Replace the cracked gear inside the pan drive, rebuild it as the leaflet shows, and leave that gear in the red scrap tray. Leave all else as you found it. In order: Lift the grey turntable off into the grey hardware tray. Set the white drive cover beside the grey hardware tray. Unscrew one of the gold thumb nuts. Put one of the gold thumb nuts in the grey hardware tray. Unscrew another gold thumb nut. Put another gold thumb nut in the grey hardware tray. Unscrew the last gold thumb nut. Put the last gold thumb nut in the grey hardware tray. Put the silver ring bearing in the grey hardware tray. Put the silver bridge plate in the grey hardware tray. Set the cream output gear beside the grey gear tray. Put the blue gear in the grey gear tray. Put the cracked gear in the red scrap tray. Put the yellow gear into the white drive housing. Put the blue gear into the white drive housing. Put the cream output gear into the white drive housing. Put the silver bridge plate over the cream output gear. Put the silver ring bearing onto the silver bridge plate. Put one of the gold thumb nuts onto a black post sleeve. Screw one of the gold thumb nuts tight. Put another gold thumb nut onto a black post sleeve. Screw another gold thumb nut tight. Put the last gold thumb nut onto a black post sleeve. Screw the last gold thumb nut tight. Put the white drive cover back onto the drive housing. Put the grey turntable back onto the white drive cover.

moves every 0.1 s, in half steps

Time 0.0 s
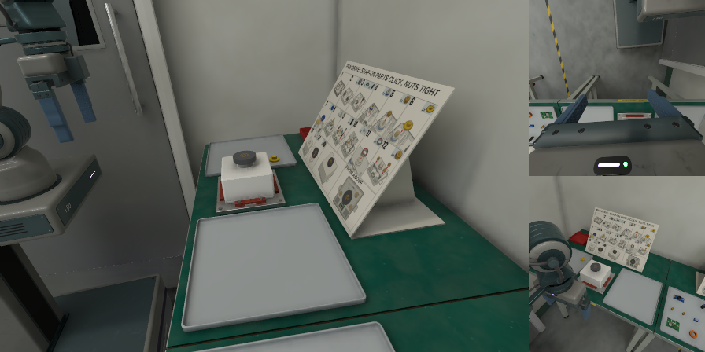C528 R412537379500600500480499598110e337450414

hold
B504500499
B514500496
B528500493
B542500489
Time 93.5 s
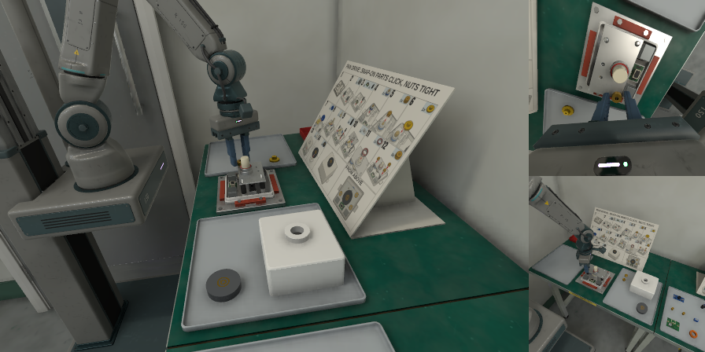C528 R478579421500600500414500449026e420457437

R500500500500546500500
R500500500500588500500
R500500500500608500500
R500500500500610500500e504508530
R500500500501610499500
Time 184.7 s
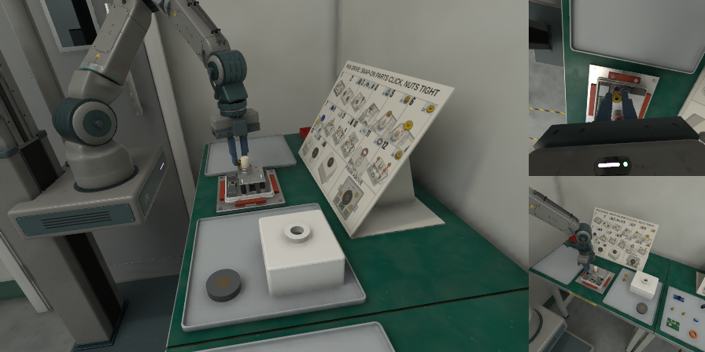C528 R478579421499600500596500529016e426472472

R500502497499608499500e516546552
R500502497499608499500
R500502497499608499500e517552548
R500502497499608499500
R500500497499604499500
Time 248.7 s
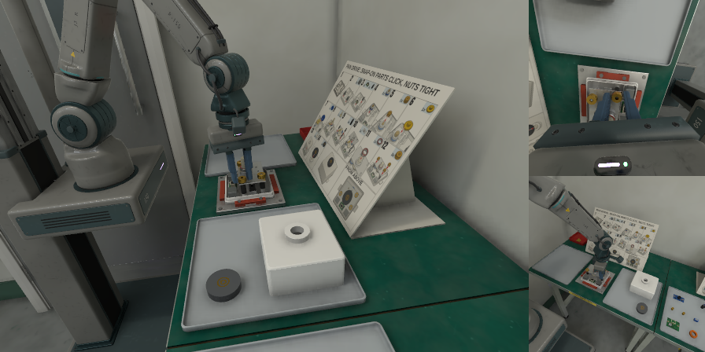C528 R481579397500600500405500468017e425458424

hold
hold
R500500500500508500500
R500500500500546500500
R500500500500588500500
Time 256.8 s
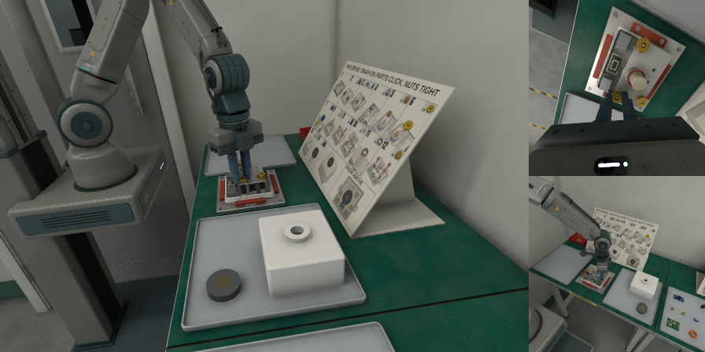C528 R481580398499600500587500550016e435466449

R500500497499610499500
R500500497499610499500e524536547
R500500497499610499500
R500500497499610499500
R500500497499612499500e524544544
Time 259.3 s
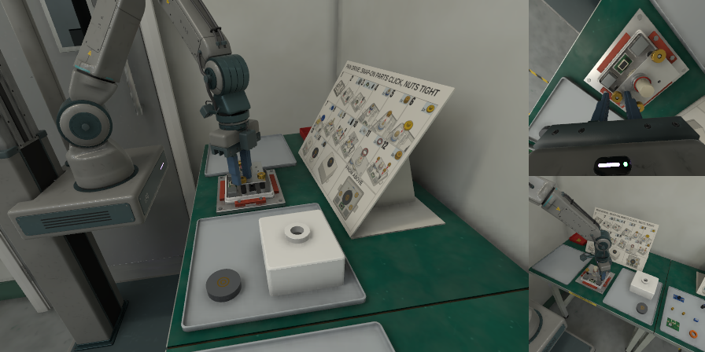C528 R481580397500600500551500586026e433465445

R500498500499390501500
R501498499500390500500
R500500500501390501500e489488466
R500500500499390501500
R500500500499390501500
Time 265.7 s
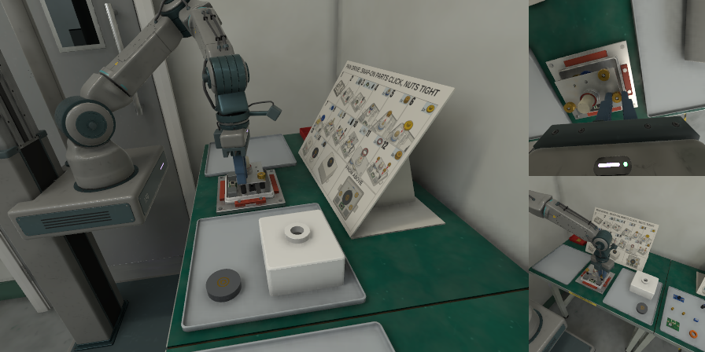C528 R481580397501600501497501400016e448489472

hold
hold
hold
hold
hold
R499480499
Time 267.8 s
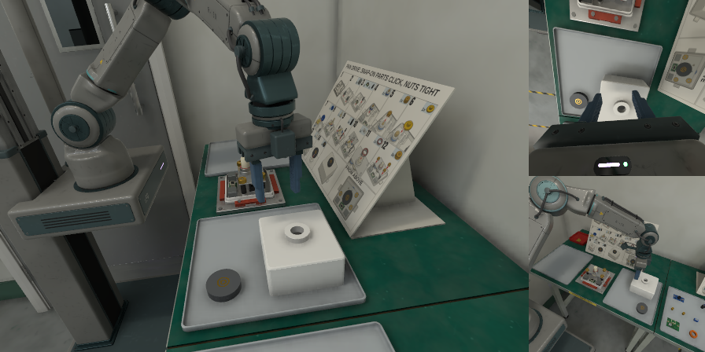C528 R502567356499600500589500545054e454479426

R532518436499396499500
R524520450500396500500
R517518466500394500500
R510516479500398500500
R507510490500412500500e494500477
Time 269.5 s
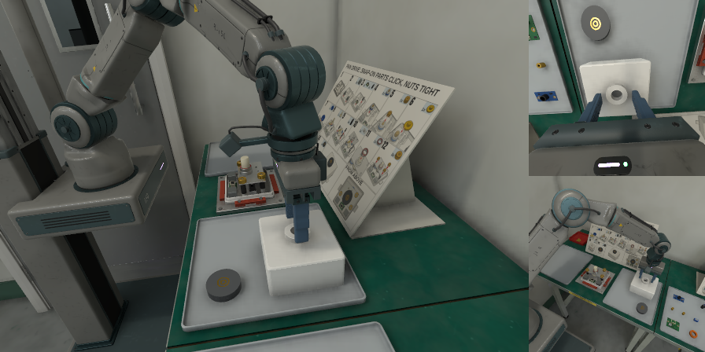C528 R508576345500600500487500599054e455483407

R500514500
R500508500
R501506501
hold
R500500500500502500460
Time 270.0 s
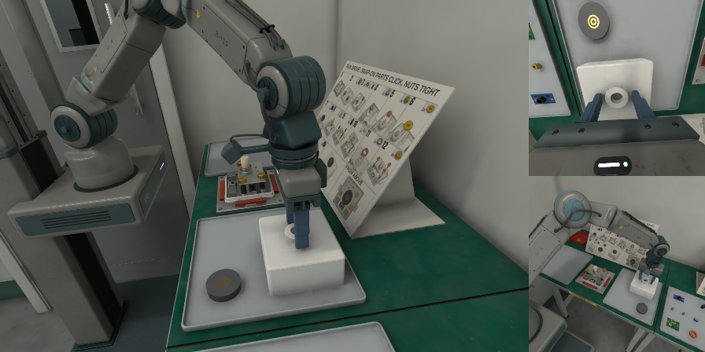C528 R508578345500600500487500599054e456484406

R500500500500502500460
R500500500500500500460
R500500500500500500490
R500500500500500500490
R500500500500500500490
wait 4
R500492500
R499478501
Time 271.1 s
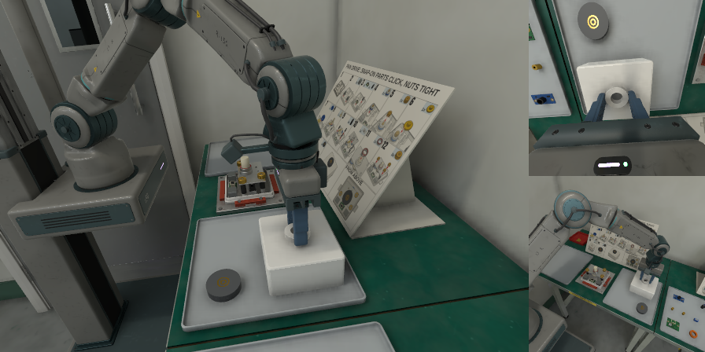C528 R508578345500600500488500599041e456484406

R494452511
R490430524
R482424547
R475432568
R469444582e449446559
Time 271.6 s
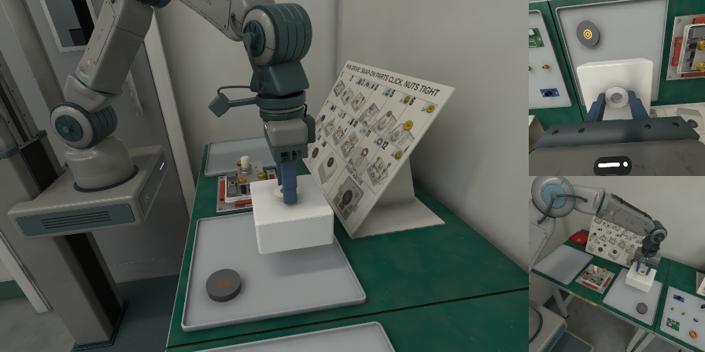C528 R504561355500600500487500599041e446473414

R465454589e444450560
R463466593e438452554
R462472595
R462478595
R463482596
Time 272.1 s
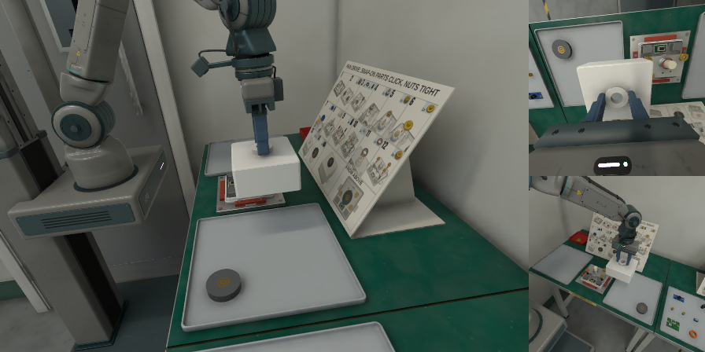C528 R494552380500600500487501599041e429460428

R462488598
R462492598
R465500592
R468506583
R477512559
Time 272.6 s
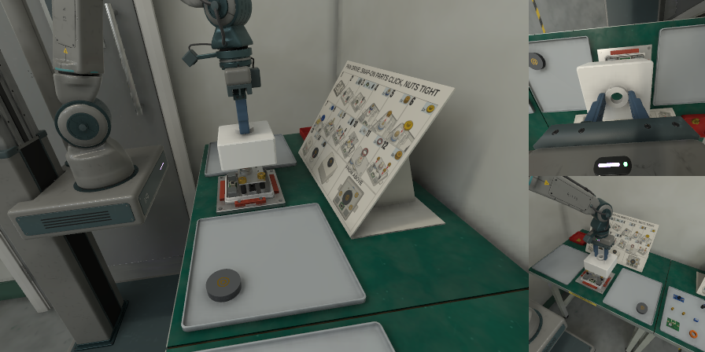C528 R484551405500600499487501599041e411453432

R486512534
R493512516
R499508507
hold
hold
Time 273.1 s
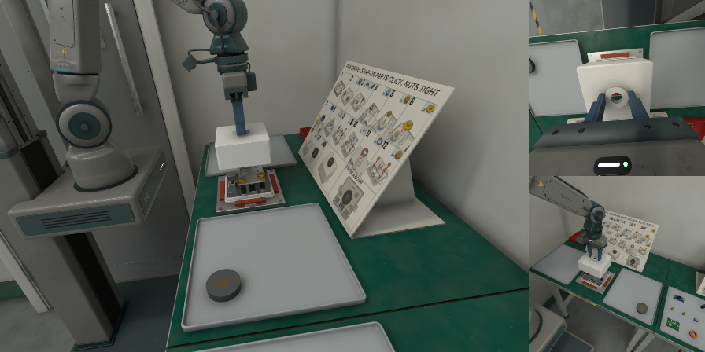C528 R483554410500600500487500599041e409452432

hold
R499502499
R499508499501500499500
R500526500
R500544500
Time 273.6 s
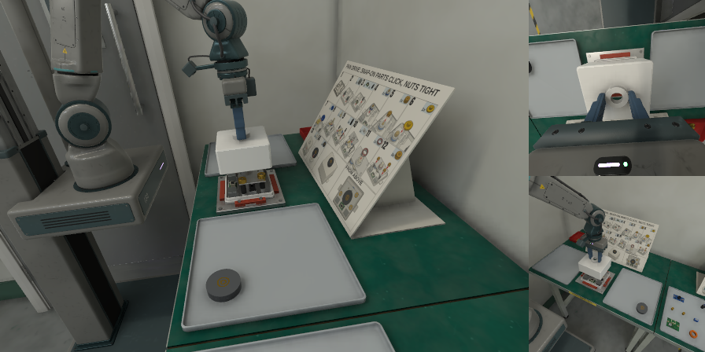C528 R482558410500600500487500599041e410453433

R501552499
R500550500
R500538500
R500528500
R500520500
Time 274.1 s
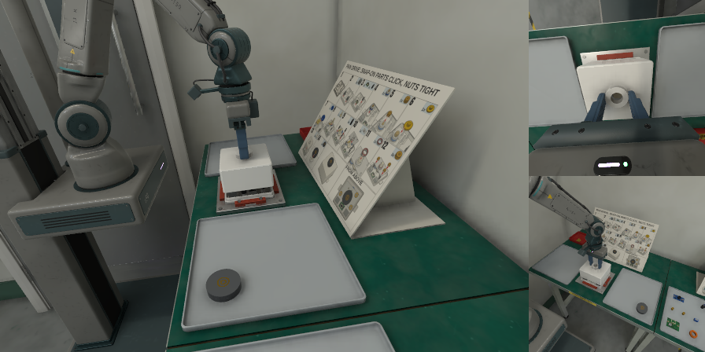C528 R483569409500600500487500599041e418455435

R500516500e513508510
R500514500
R500514500
R499514499
R500516500
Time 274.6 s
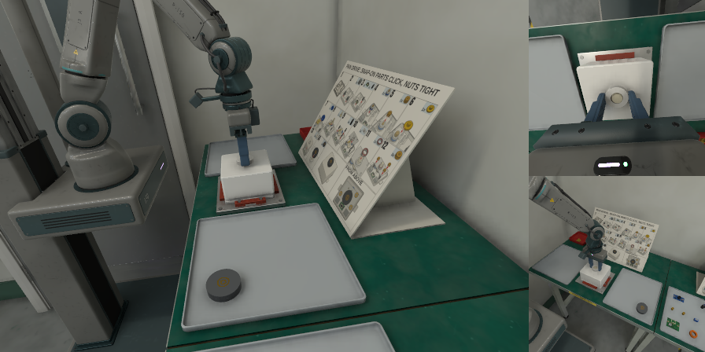C528 R483573409500600500487500599041e421457436

R500516500
R500514500
R500518500
R500522500
hold
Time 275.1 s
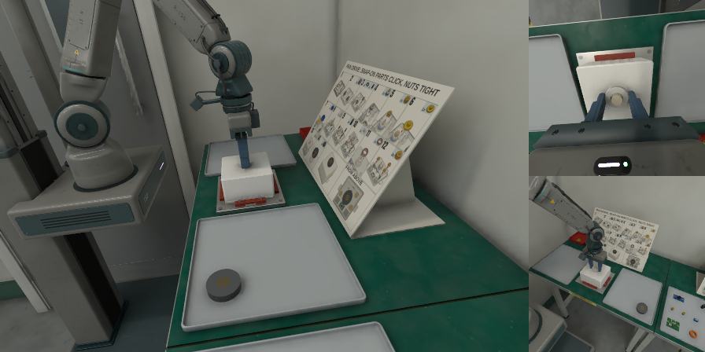C528 R483574410501600500487500599041e423457437

hold
R500514500
R500508500
R500504500
R500500500
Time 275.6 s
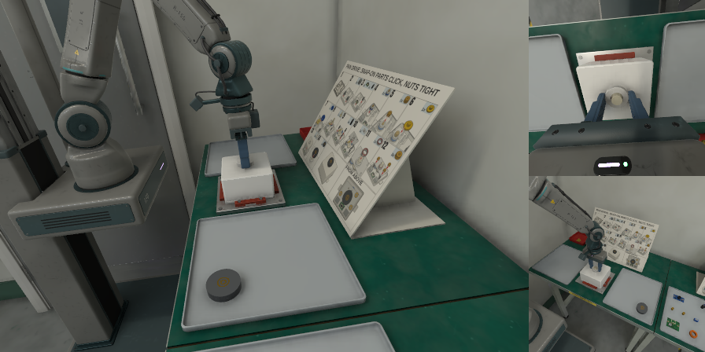C528 R483574410501600500487500599041e422457437

hold
hold
R500500500499500501513
hold
hold
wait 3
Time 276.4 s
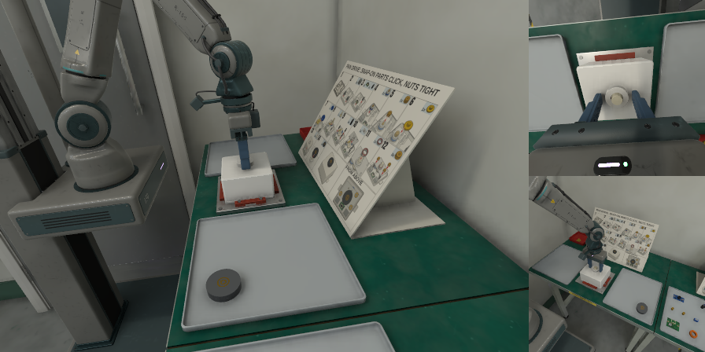C528 R483574410500600500487500599054e422457437

R500480500
R499460496500500500516
R497462480
R497476460
R496488431
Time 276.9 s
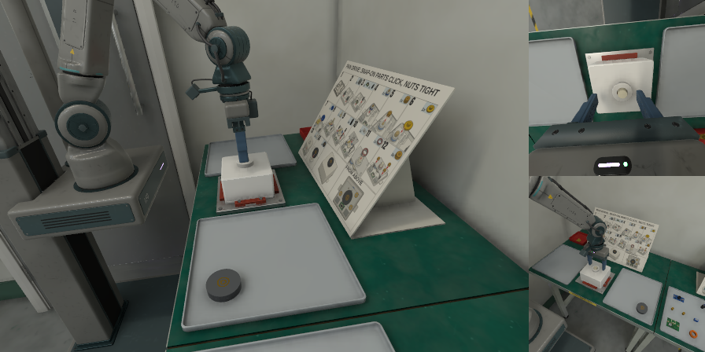C528 R482567405500600500487500599070e418456434

R491494407
R491502393
R491508390
R491514393
R491516393500500500500e548524463
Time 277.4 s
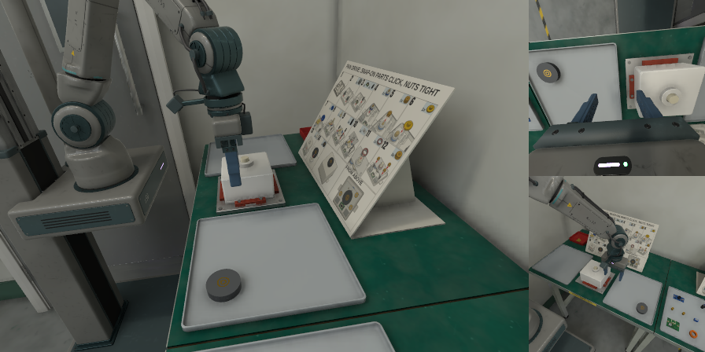C528 R480568378500600500487500599070e426459425

R491520393
R493522394
R491526395
R491532398
R491540401
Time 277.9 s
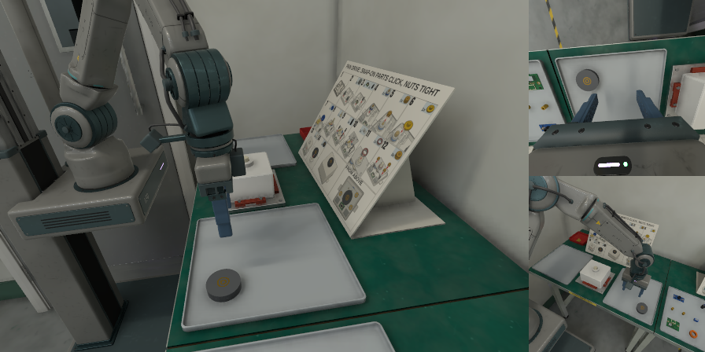C528 R478575349500600501487499599070e439467410

R493544411
R494544435
R497538460e524530470
R497526480
R500518492
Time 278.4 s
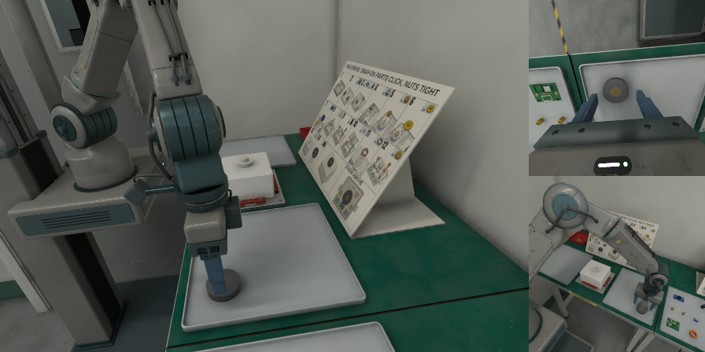C528 R477585334500600501487499599070e446477399

R500512497
R500508500
hold
hold
hold
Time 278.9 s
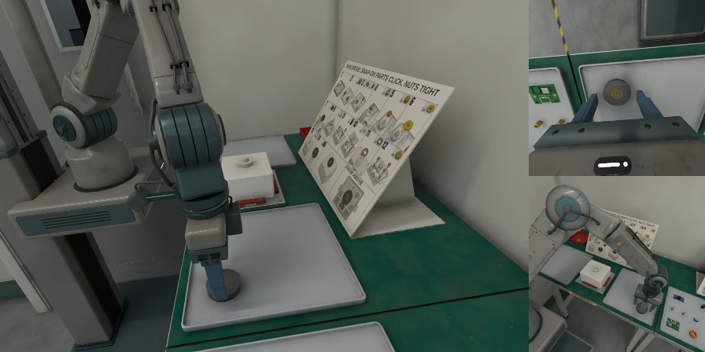C528 R477587333500600500487500599070e446477398

R500514500
R500526500
R500526500
R499516501
R499510501
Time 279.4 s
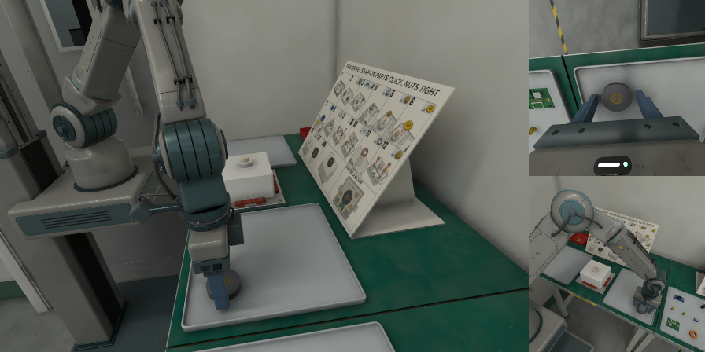C528 R477592333500600500488500599070e448479397

R500506500
hold
hold
R500500500499500501460
R500500500499500501460
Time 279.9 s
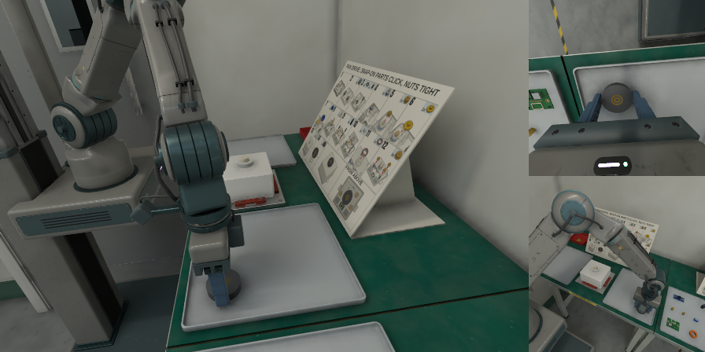C528 R477593333500600500488500599055e448480396

R501500501500500500460
R500500500500500500490
R500500500500500500490
R500500500500500500490
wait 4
R500492500
R500480503
R500458517
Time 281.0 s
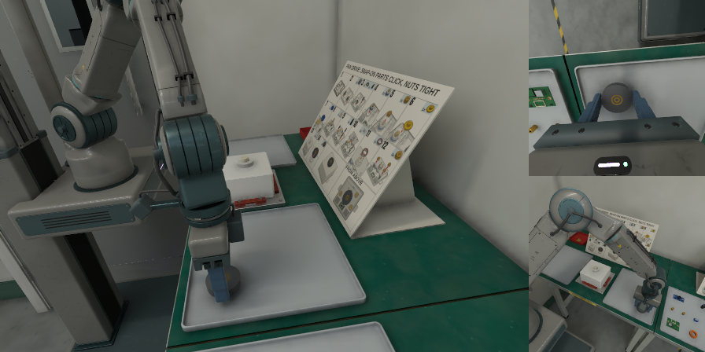C528 R477590334500600500487500599055e448479397

R503440537
R504434564
R506442585
R507452598
R507460603e462462569
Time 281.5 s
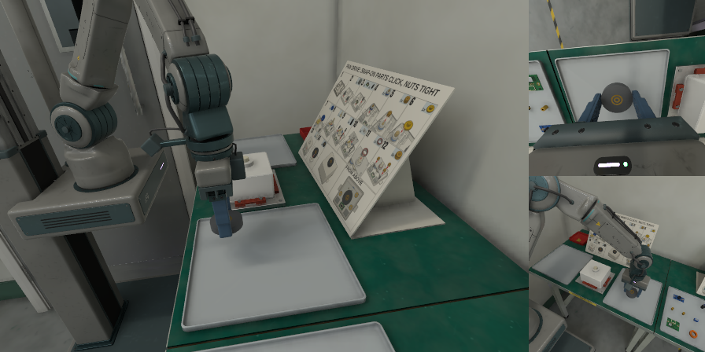C528 R478574354500600499488501599055e438467412

R509466605
R509472607
R509476607
R509480607
R509484610503500500500
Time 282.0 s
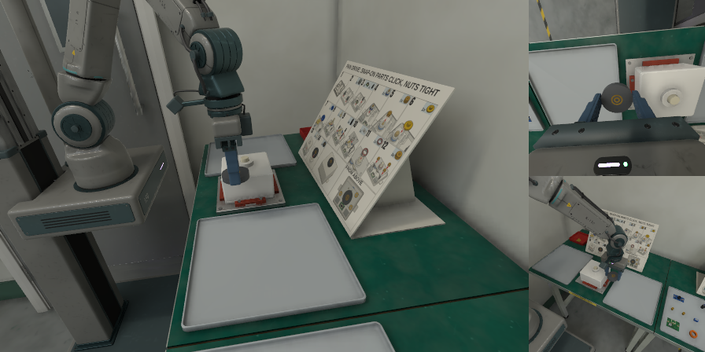C528 R480568384500600499488501599055e426458427

R509486610
R509492605
R507500598
R506506571
R504510544
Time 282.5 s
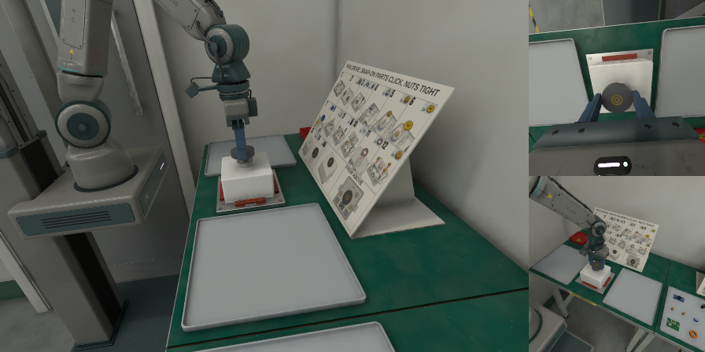C528 R482567408500600500488500599055e418455434

R501510521
R500508508e504504510
R500504500
hold
hold
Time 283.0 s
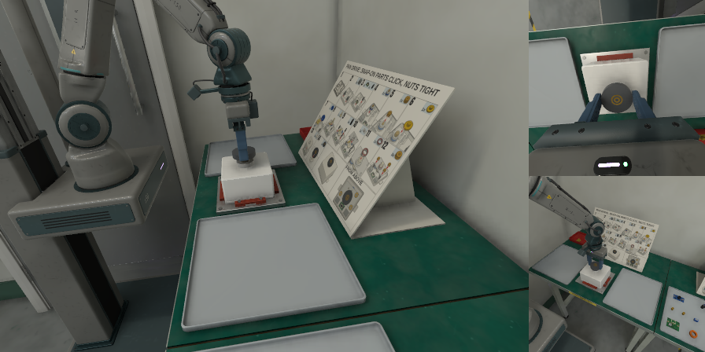C528 R482569409500600500488500599055e418456436

R500500500
hold
R500502500
R500506500
R500510500
R500514500
R500516500
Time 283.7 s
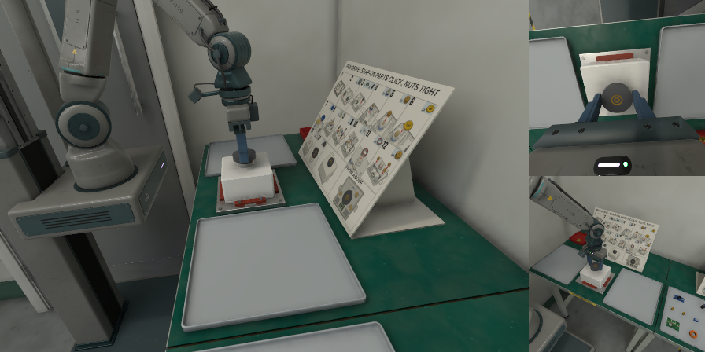C528 R482571410500600500488500599055e420456437

R500516500
R500516500
R500520500
R500520500
hold
R500514500
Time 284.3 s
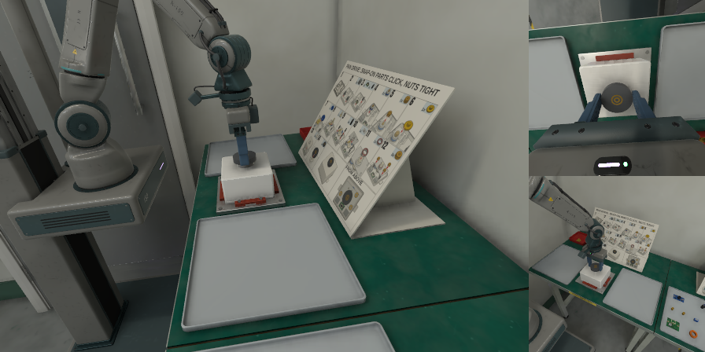C528 R482572410500600500488500599055e421457437

R500510500
R500504500
R500502500
R500500500
hold
hold
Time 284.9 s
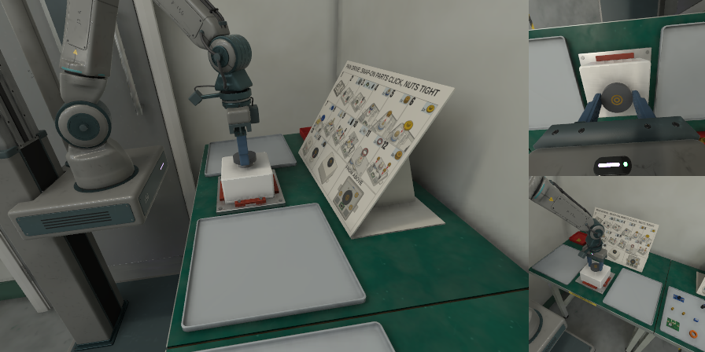C528 R482571409500600500488500599055e420457437

R500500500500500500515
hold
hold
hold
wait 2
R500474500
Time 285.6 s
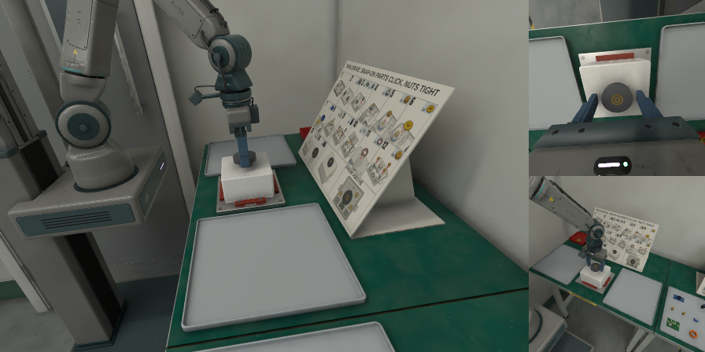C528 R482571409500600500488500599070e420457437

R497446500
R487422499
R476412496
R473416496
R476430496500500500500
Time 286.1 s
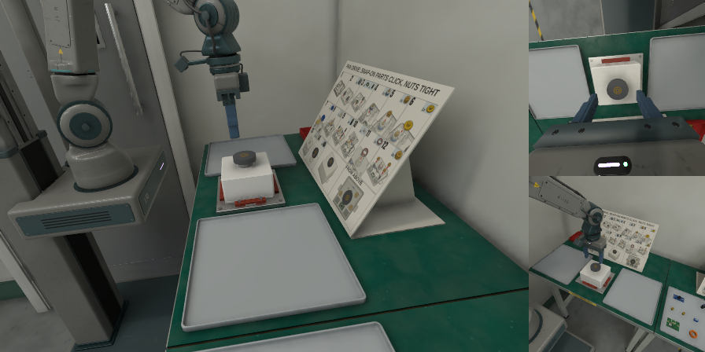C528 R478552409500600500487500599070e404451430

R486456497
R492478500
hold
hold
hold
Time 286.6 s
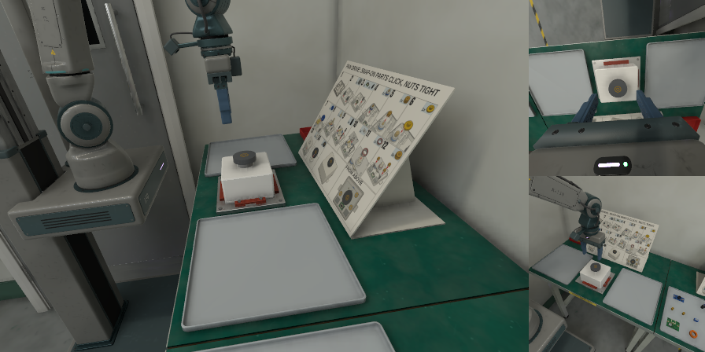C528 R476545409500600500487500599070e398450427

hold
hold
hold
hold
hold
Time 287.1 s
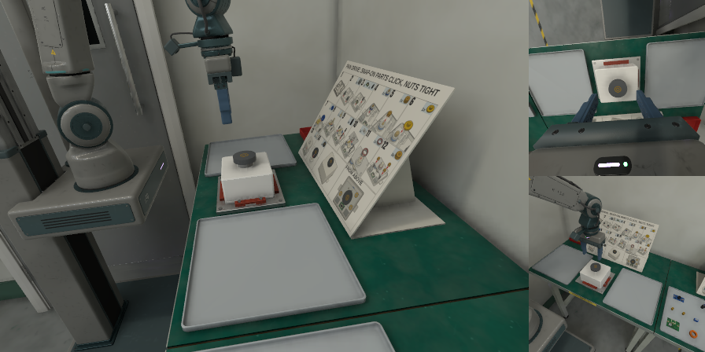C528 R476545409500600500487500599070e398450427

hold
hold
hold
hold
hold
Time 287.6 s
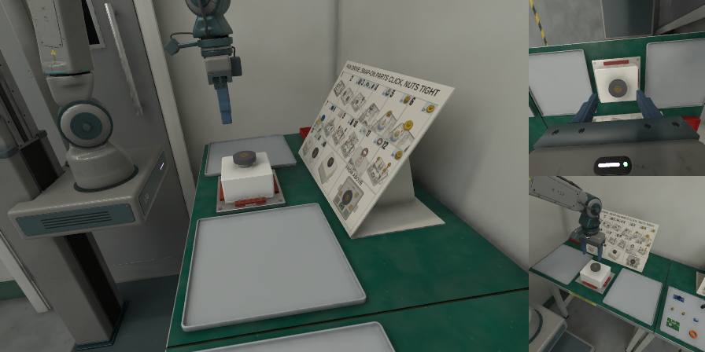C528 R476545409500600500487500599070e398450427

done
